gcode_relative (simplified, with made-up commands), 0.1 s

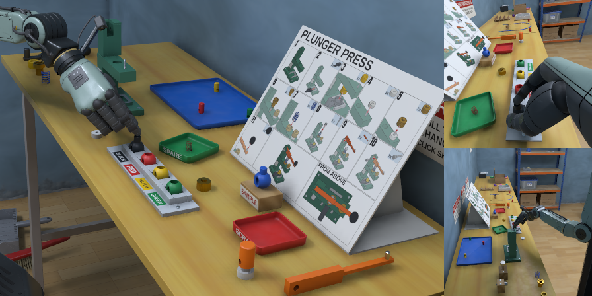R 185 -566 65, 52 -39 -76, -60 -80 1, 9, tips 19 36 149, 21 75 150, 8 52 90, -13 48 79. Camera -740 -1565 623, 71 58 -40, 65 -75 6

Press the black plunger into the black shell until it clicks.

G91 G1 X0.5 Y0.0 Z-3.7 A0.0 B0.0 C0.0 S10.0
